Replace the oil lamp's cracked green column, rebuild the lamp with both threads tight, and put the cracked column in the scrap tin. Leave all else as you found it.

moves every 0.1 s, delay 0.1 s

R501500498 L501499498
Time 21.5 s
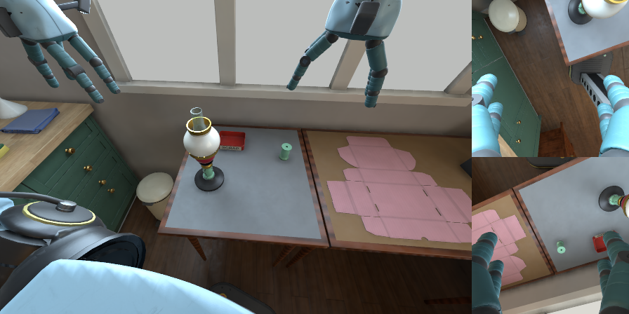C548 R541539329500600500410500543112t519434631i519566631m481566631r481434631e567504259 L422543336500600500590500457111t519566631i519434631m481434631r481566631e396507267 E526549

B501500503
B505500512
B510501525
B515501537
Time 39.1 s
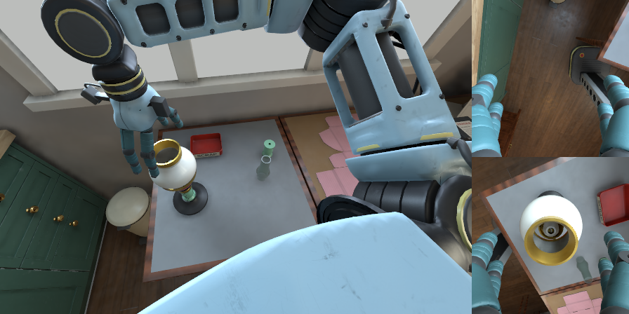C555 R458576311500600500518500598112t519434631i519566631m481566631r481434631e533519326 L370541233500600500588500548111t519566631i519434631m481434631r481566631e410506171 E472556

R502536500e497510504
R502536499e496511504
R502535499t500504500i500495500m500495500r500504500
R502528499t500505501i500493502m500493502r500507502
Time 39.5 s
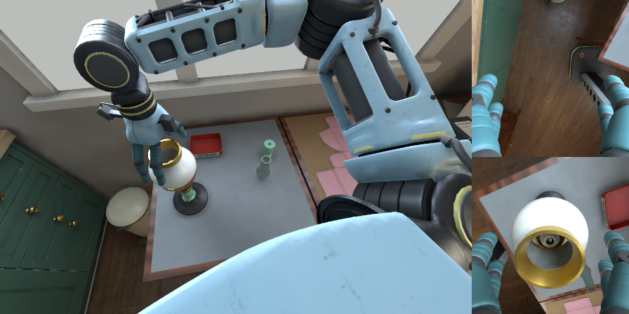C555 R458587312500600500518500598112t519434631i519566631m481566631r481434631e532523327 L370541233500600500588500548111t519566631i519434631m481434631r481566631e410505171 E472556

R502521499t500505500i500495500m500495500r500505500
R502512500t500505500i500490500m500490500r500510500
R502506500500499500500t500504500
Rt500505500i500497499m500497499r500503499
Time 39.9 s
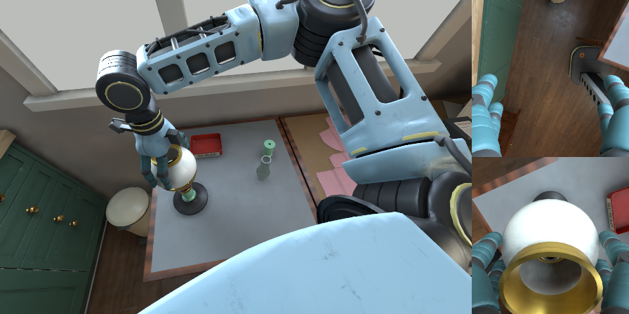C555 R458595311500600500518500598103t519440631i519559632m481559632r481441632e531526329 L370541233500600500588500548111t519566631i519434631m481434631r481566631e410506171 E472556

Rt500501500r500501500
Rt500505501i500492502m500491502r500510502
Rt500510502i500482503m500481503r500519503
Rt500515502i500475503m500475503r500525503
Ri500477502
hold
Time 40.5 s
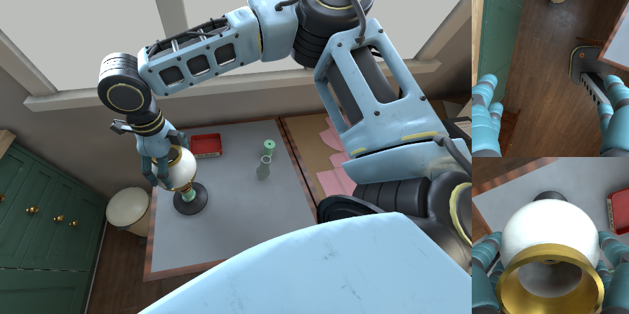C555 R458595312500600500518500598096t519444631i519556631m481556631r481443631e531526329 L370541233500600500588500548111t519566631i519434631m481434631r481566631e410506171 E472556

hold
R501495499
R501489499
R501480499
R502472500
R502461499
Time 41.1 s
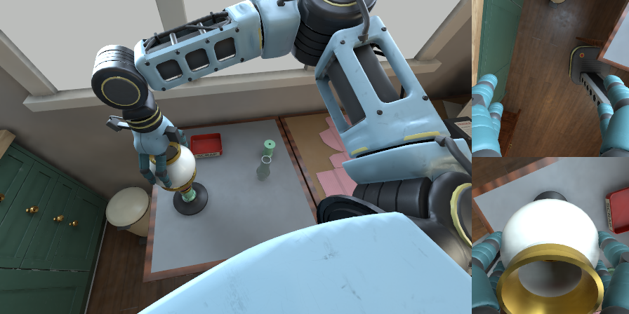C555 R458592311500600500518500598095t519444631i519555631m481556631r481443631e532525328 L370541233500600500588500548111t519566631i519434631m481434631r481566631e410506171 E472556

R503453500e505482493
R508452503e510482494
R516457509500501500500e518484496
R531473518e531493502
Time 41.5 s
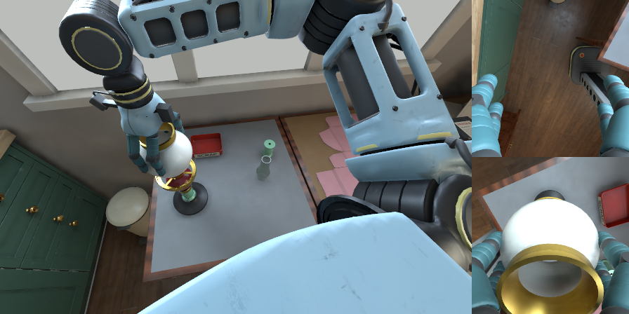C555 R459578312500600500518500598095t519444631i519555631m481556631r481443631e534520327 L370541233500600500588500548111t519566631i519434631m481434631r481566631e410506171 E472556

R544491527e543502507
R551513531e550512510
R552530532e550518509
R548545529e546524508
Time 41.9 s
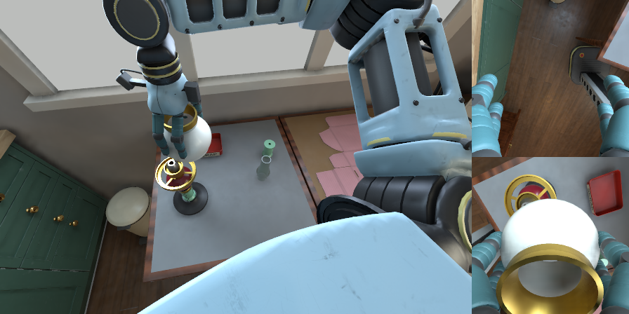C555 R472576321500600500519500598095t519444631i519556631m481556631r481443631e546520328 L370541233500600500588500548111t519566631i519434631m481434631r481566631e410506171 E472556

R543554526e540526506
R537560522
R532565518500501500500
R527568514
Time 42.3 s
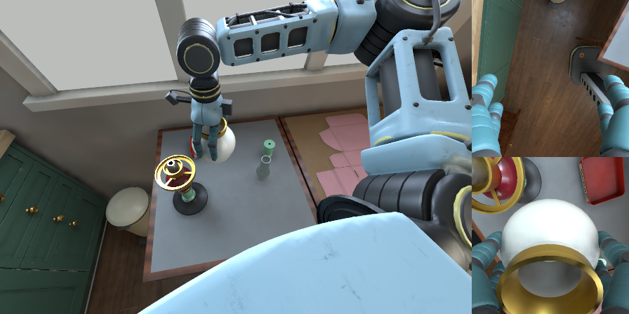C555 R485593330500600500519500598095t519444631i519556631m481556631r481443631e560528331 L369541233500600500588500548111t519566631i519434631m481434631r481566631e410506171 E472556

R522570512
R517571509e502528505
R513572506e497525505
R509570503
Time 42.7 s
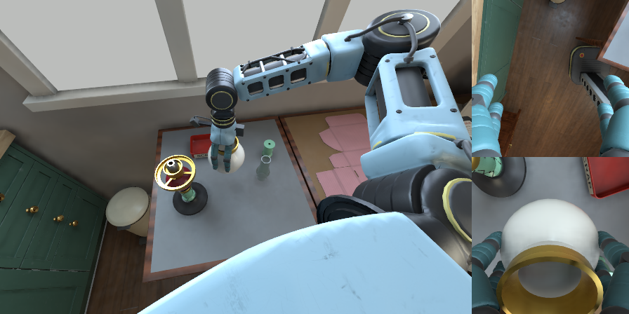C555 R491617334500600499520501598095t519444631i519556631m481556631r481443631e565538332 L369541233500600500588500548111t519566631i519434631m481434631r481566631e409506171 E472556

R506566501
R504552501501501500500
R502536500
R501520499
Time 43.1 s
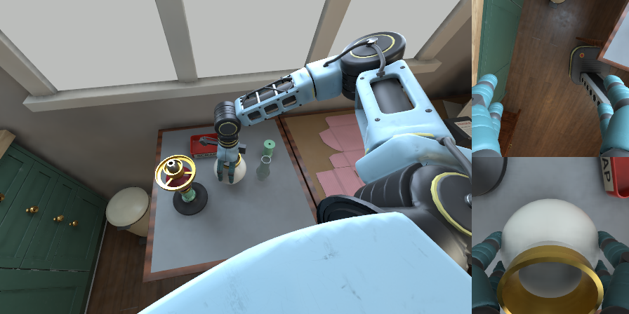C555 R493637335500600500520500598095t519444631i519556631m481556631r481443631e562546334 L370541233500600500588500548111t519566631i519434631m481434631r481566631e410506171 E472556

hold
hold
hold
hold
R501504500
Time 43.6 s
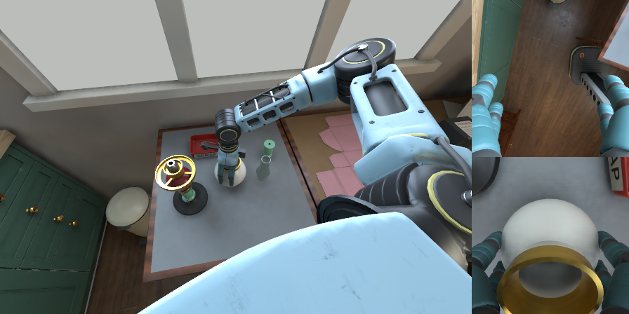C555 R493641335500600500520500598095t519444631i519556631m481556631r481443631e560549334 L370541233500600500588500548111t519566631i519434631m481434631r481566631e410506171 E472556

R501510500t499510502i501483502m501483502r501518502
Rt500503501i500494501m500494501r500506501
R501505499t500499500i500501500m500501500r500499500
R501501499500499500500t500497500i500503500m500503500r500497500
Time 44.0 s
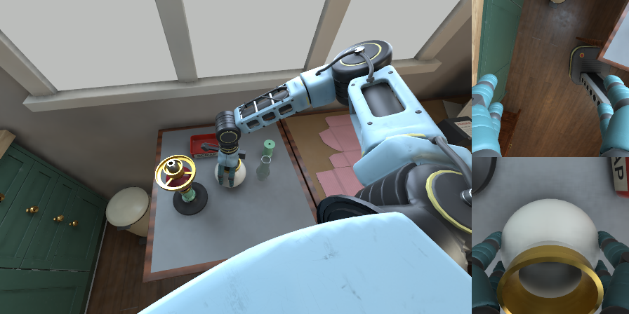C555 R493643335500600500520500598096t519443631i519556631m481556631r481443631e560550334 L370541233500600500588500548111t519566631i519434631m481434631r481566631e410506171 E472556

Rt500495500i500505500m500505500r500495500
Rt500491500i500509500m500509500r500492500
Rt500493500m500507500r500494500
Ri500505500
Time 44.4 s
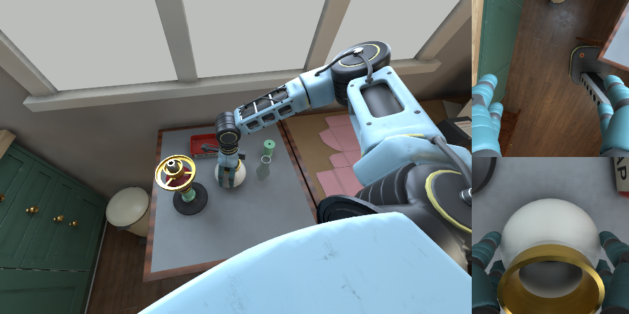C555 R493644335500600500519500598108t519437631i519561631m481562631r481437631e559550334 L370541233500600500588500548111t519566631i519434631m481434631r481566631e410506171 E472556

Rt499500500m500501500
R501493500
R501481500
R501464500e508481498
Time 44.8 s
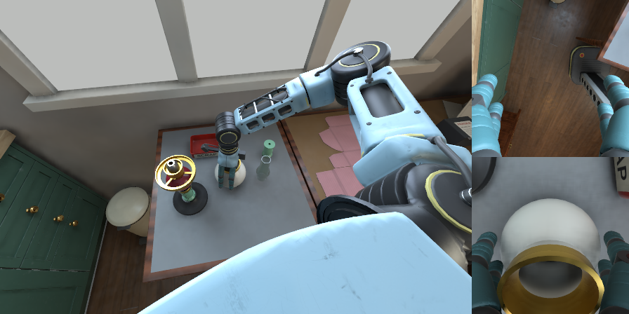C555 R493643335500600500519500598112t519434631i519566631m481566631r481434631e560550334 L370541233500600500588500548111t519566631i519434631m481434631r481566631e410506171 E472556

R501448499
R500437498
R499431497
R496430495e508472494
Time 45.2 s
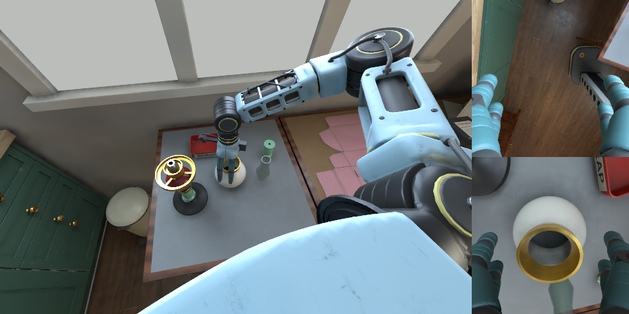C555 R493632335500600500519500598112t518434631i519566631m481566631r481434631e564543333 L370541233500600500588500548111t519566631i519434631m481434631r481566631e410506171 E472556

R491431493e501472495
R485433489e493472496
R479435485e484473497
R471440480e475473498
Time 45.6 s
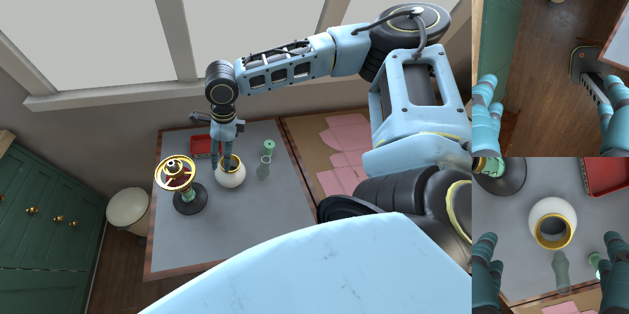C555 R490607333500600501520500598112t518434631i519566631m481566631r481434631e565535332 L369541233500600500588500548111t519566631i519434631m481434631r481566631e409506171 E472556

R464446475499499500500e466474498
R458455470
R452464466
R449477464
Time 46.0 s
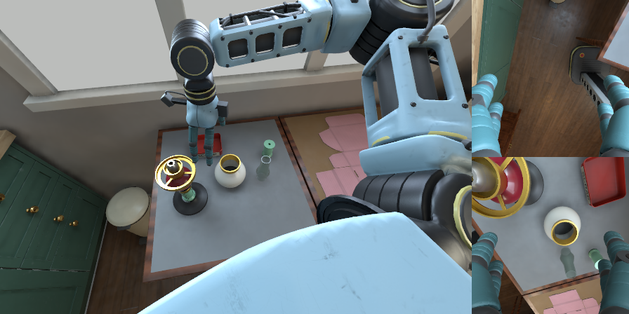C555 R480589326500600500519500598112t518434631i519566631m481566631r481434631e556526331 L369541233500600500588500548111t519566631i519434631m481434631r481566631e410506171 E472556

R447491464
R455504468e450497492
R467515477e462501493
R482517486e477503496
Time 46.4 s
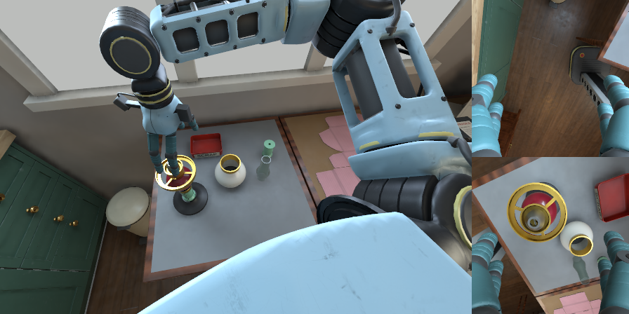C555 R463584315501600500519500598112t518434631i519566631m481566631r481434631e538523329 L370541233500600500588500548111t519566631i519434631m481434631r481566631e410506171 E472556

R492512493e489504499
hold
hold
hold
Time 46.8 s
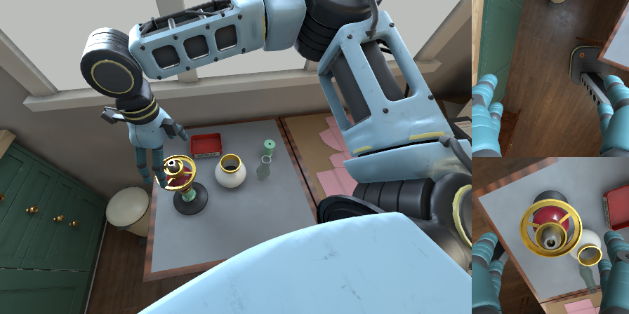C555 R458588311500600500519500598112t518434631i519566631m481566631r481434631e532523328 L370541233500600500588500548111t519566631i519434631m481434631r481566631e410505171 E472556

hold
R502513500
R502526501
R503538501
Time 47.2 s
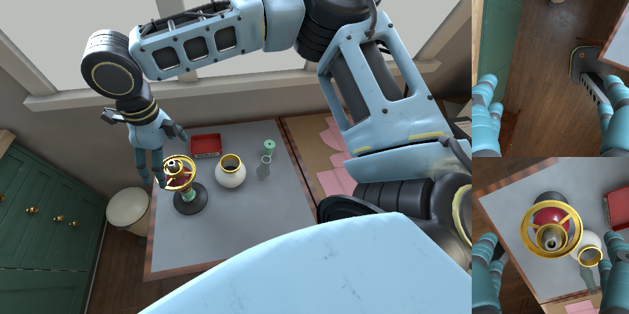C555 R458589311500600500519500598112t518434631i519566631m481566631r481434631e532524328 L370541233500600500588500548111t519566631i519434631m481434631r481566631e410506171 E472556

R502541501t500505500i500495500m500495500r500505500
R502537500
R501528499t500510500i500490500m500490500r500510500
R502517499t500510500i500489500m500489500r500511500
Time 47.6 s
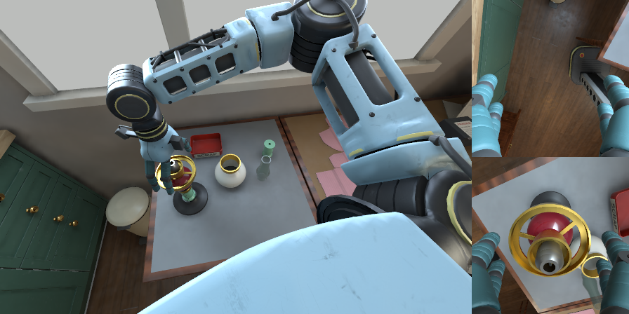C555 R458601312500600500519500598109t518438631i519563632m481563631r481437631e531529329 L370541233500600500588500548111t519566631i519434631m481434631r481566631e410506171 E472556

R502508499501499500500t500502500i500497501m500497501r500504501
Rt500506501i500489502m500489502r500512502
Rt500513502i500479503m500478503r500522503
Rt500518502i500473502m500472502r500527502
